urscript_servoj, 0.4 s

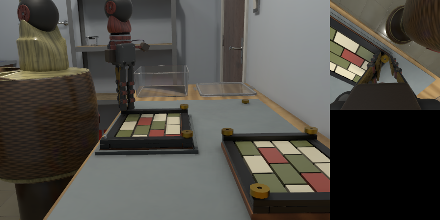R joints 42 -6 43 124 0 19 119, 269 -214 68, 0 0 -100, -32 95 0, 24. Torso joints 255. Camera 140 -1132 268, 26 93 -24, 96 -28 -3
servoj([0.7340, -0.1072, 0.7517, 2.1598, 0.0002, 0.3376, 2.0840])
rq_move(209)
set_torso([0.255])

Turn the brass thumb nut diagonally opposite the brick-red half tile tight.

servoj([0.7338, -0.1123, 0.7514, 2.1658, 0.0056, 0.3265, 2.8972])
rq_move(178)
